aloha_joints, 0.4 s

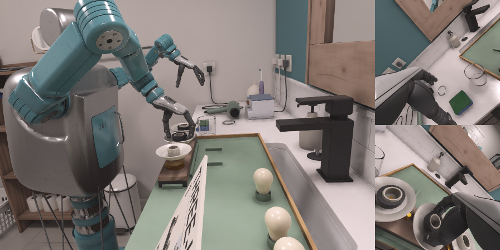R joints 135 16 -117 129 74 -76 124, 423 -62 110, 0 0 -100, 98 -17 0, 56, tips 15 11 125, 24 83 126, 6 83 126. L joints 124 82 -83 129 -95 86 -132, 428 333 227, 0 0 -100, -100 0 0, 96, tips 15 12 123, 21 -106 124, 4 -106 125. Torso joints 257. Base. Camera 567 -836 368, -14 95 -28, 99 11 -9
[2.158, 1.424, -1.453, 2.255, -1.665, 1.507, -2.308, 1.00, 0.015, 0.012, 0.123, 0.021, -0.106, 0.124, 0.004, -0.106, 0.125, 2.363, 0.284, -2.039, 2.257, 1.296, -1.319, 2.157, 0.59, 0.015, 0.011, 0.125, 0.024, 0.083, 0.126, 0.006, 0.083, 0.126, 0.257, 0.000, 0.000, 0.000]

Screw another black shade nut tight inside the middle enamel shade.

[2.158, 1.425, -1.453, 2.256, -1.664, 1.508, -2.309, 1.00, 0.015, 0.012, 0.123, 0.021, -0.106, 0.124, 0.004, -0.106, 0.125, 2.370, 0.577, -2.140, 2.299, 1.169, -0.780, 1.276, 0.59, 0.015, 0.011, 0.125, 0.024, 0.083, 0.126, 0.006, 0.082, 0.126, 0.257, 0.000, 0.000, 0.000]
